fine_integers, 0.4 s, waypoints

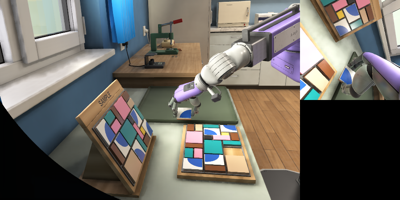R 557 278 833, -1 -42 -91, 100 -6 2, 47, tips 15 17 122, 24 79 123, 6 78 123, -8 29 64, -17 31 57. Base. Camera 591 1180 1205, 9 -94 -33, -100 -8 -4
55697,27808,83293,20450,19115,-4267,4683,1521,1665,12161,2372,7914,12325,614,7782,12331,-763,2894,6409,-1715,3096,5678,0,0,0

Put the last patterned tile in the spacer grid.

48100,39265,85242,22200,20617,-2354,3203,1618,2696,11978,2364,7685,12330,599,6915,12124,-785,2917,6268,-1632,3093,5812,16,-8,-1
